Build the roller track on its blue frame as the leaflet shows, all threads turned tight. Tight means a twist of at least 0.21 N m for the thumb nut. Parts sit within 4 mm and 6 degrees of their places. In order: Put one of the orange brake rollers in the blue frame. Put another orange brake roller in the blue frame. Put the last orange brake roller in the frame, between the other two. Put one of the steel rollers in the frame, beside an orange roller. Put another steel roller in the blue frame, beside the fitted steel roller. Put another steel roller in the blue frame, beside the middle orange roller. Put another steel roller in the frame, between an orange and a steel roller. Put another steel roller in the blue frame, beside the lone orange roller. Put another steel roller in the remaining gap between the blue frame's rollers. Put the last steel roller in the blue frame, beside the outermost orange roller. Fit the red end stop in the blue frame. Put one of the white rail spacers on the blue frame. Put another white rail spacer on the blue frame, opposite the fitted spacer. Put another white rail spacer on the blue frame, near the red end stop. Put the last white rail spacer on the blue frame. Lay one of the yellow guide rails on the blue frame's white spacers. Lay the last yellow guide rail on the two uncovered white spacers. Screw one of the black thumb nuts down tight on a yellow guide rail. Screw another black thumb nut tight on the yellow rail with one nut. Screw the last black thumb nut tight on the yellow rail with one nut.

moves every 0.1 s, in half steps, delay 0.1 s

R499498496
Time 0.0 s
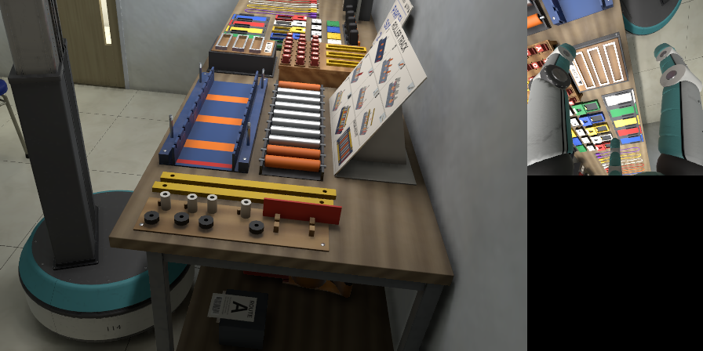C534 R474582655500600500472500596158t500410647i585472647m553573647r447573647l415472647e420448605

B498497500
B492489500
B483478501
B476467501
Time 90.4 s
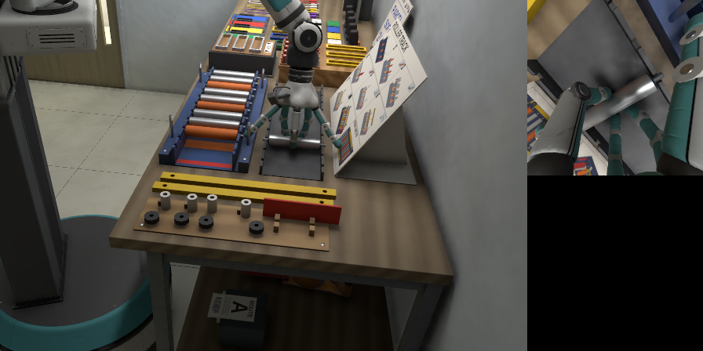C534 R528650512498598479509521597031t500477647i612463629m514519647r486519647l391465633e455518531

Rt500509495i498501502m495493495r505493496l498499498
R497496499t500517490i494502505m492487491r509488492l501500501
R497478499t500519489m491486491r509486491l504501504
R497456499t500520488i494502505m492485491r508485491l506502505
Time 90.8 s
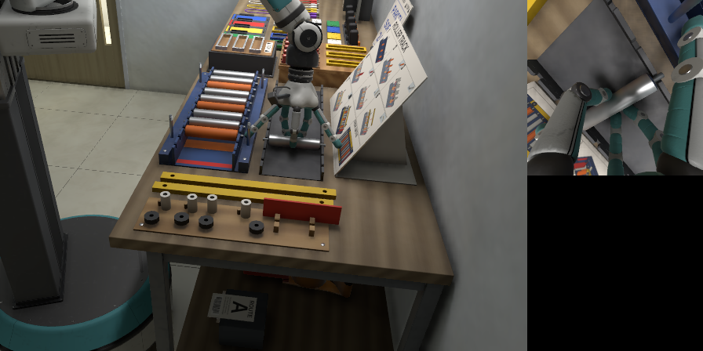C534 R528649512498598479509521597024t500479646i608465633m510517645r490517645l393465634e455517531

R496434499t500521487i494502505l506502505
R487420498502500499500i494502505m494485492r505485492l505502504
R463416490506498500500i494502504m495484492
R433426481511498501500t500521487i494502504
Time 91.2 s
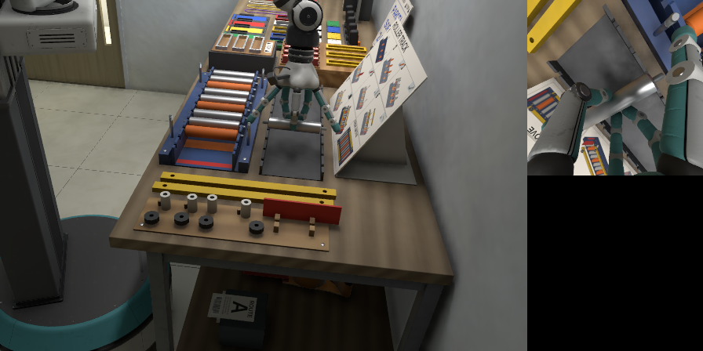C534 R526636512499598480509520598023t500479646i602467638m509517645r491517645l398467639e450510532

R410450474515500500500i494502504l502500501
R397474472516502499500i494502504r504485492
R390490470516500499500m496483491r504484492
R390498470516500499500r503484492l502501501
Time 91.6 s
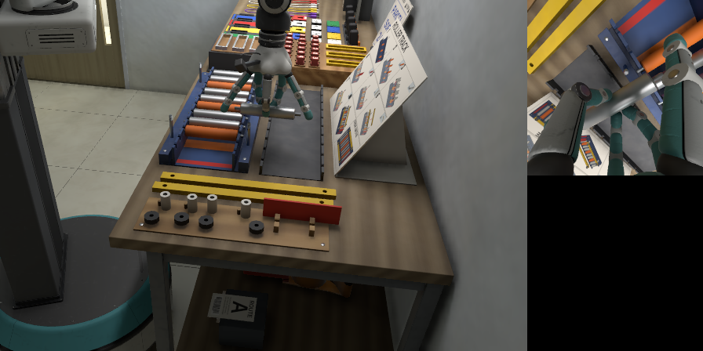C534 R504627506500600492509508599023t500479646i595469643m510517645r490517645l401467640e434492526

R390502470518500498500m497483491l503501502
R394506470517500501500
R406522473515500500500t500522487l503501502
R424538480513500500500
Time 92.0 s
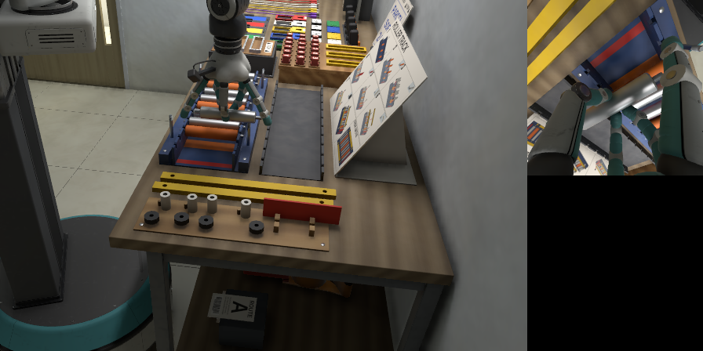C534 R484628500501600503509497600023t500479646i594469644m510516645r490516645l403468642e425486521

R450548486m498483492r502484493l501500500
R475548493503500501500
R489530499m498482492l501500500
Rt500522486r501483492l503501501
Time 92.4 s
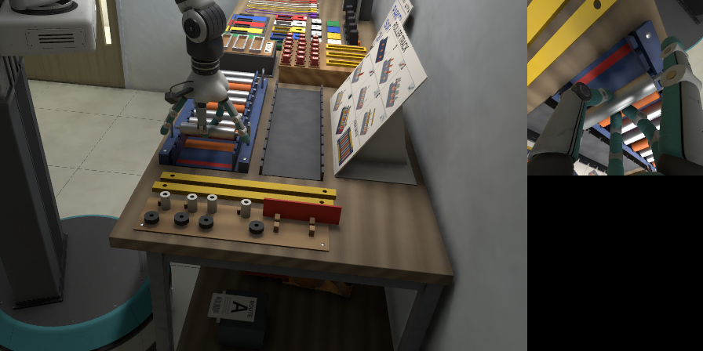C534 R475638498500600508509492599023t500479646i594469644m510516645r490516645l405469643e426488516

hold
Rt500522487m499482492l504502502
R499500498
R500512500r500484493
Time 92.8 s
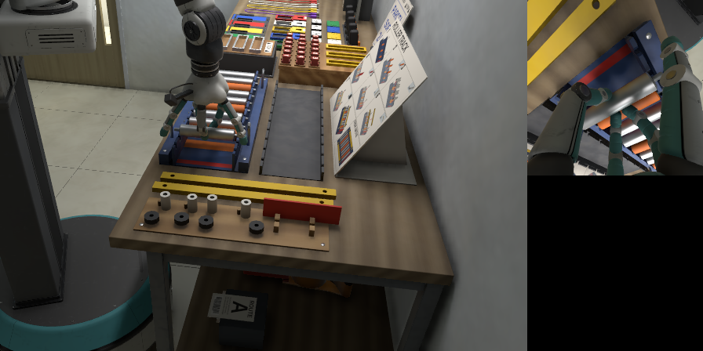C534 R475639498500600508509492599023t500479646i594469644m510516645r490516645l409470644e427489515

R500526500
R498530501
R498524501m501483492r499484493l501500500
R498512501
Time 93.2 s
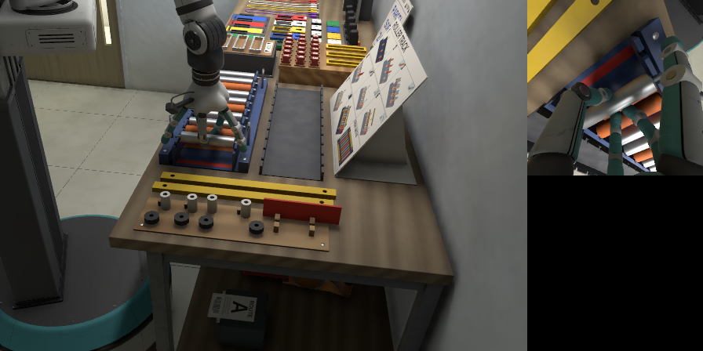C534 R475644498500600508509492599023t500479646i594469644m510516645r490516645l410471645e430492514

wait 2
Rt500517491m497489495r502491496
Rt500506497m500495498r499496498
Rt500499500m501500500r499500500
Rm501500500r499500500
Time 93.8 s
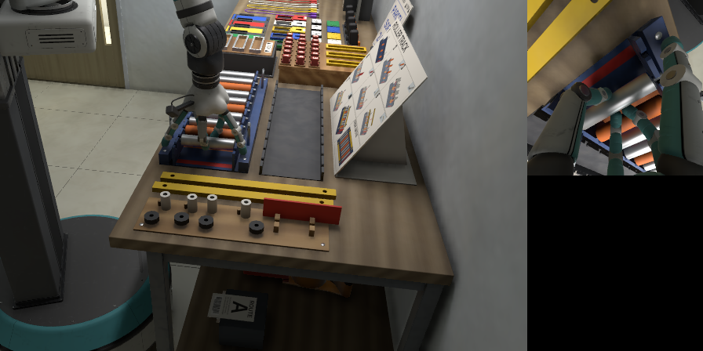C534 R476645498500600508509492599025t500477647i594469644m510516646r490517645l411471645e431493513

Rm501500500r499500500
Rt500500499m501501500r499501500
Rt500498500m502502500r498502500
Rt500498500m502502500r498502500
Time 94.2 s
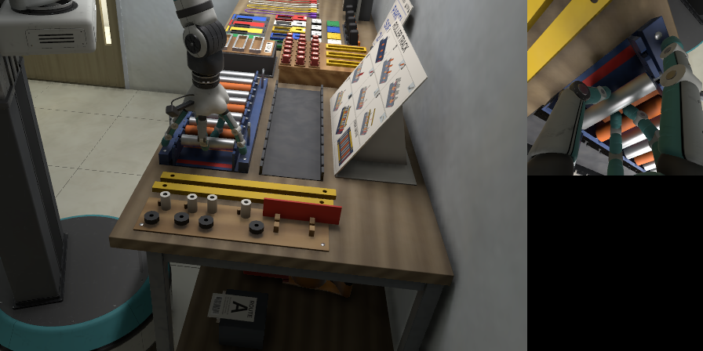C534 R476645498500600508509492599028t500476647i594469644m511518646r489518645l411471645e431493513

Rt500499500
Ri508497495m502502500r498501500l490497495
R497496499i513496491r498501501l484495491
R497480499i513496490m502501501r498501501
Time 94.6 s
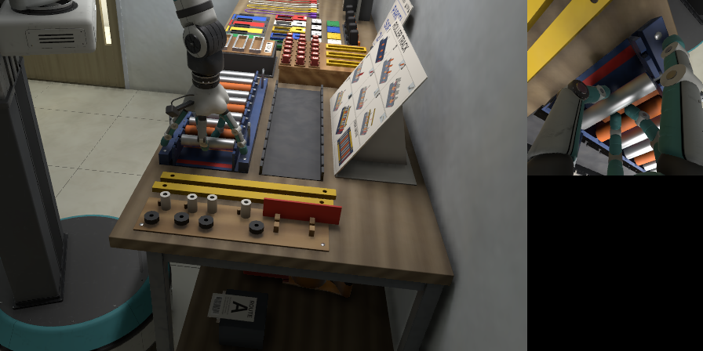C534 R476645498500600508509492599032t500474647i597468641m513520646r487519645l406470643e431493513

R499460498i511497491m502501501r499501501l488496491
R505442494i508498494l491497493
R514436483i505498495r499501500l493498494
R534444462l495498496
